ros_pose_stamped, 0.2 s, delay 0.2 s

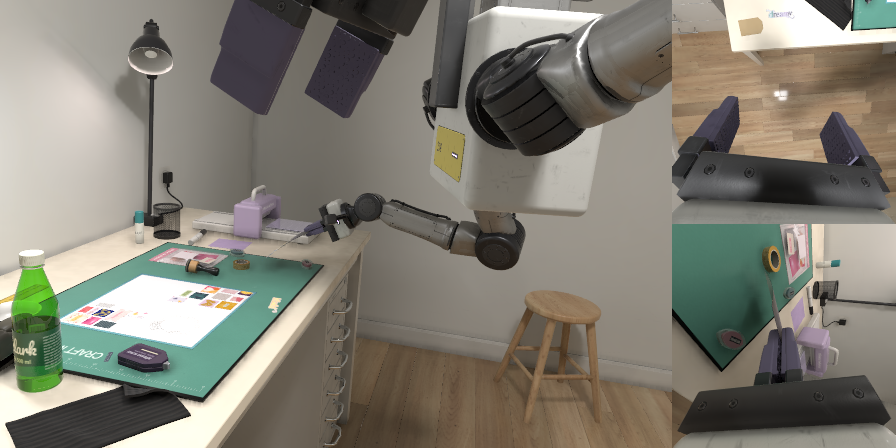R 317 -487 868, 86 -22 -46, 45 -11 89, 2. L 309 535 1235, 38 -17 -91, -47 -88 -3, 94. Base. Camera 285 889 1235, -2 -97 -24, -100 1 7
right_pose: {position: {x: 0.3171, y: -0.4869, z: 0.8684}, orientation: {x: 0.674, y: 0.526, z: 0.317, w: 0.410}}
right_gripper: {position: 0.0016}
left_pose: {position: {x: 0.3087, y: 0.5352, z: 1.2349}, orientation: {x: 0.948, y: -0.239, z: 0.209, w: 0.036}}
left_gripper: {position: 0.0940}
base: {forward: 0.0000, left: 0.0000, turn_left: 0.000}

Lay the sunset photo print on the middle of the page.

right_pose: {position: {x: 0.3765, y: -0.4074, z: 0.8657}, orientation: {x: 0.673, y: 0.526, z: 0.319, w: 0.411}}
right_gripper: {position: 0.0000}
left_pose: {position: {x: 0.3087, y: 0.5352, z: 1.2349}, orientation: {x: 0.948, y: -0.239, z: 0.209, w: 0.037}}
base: {forward: 0.0000, left: 0.0001, turn_left: 0.000}
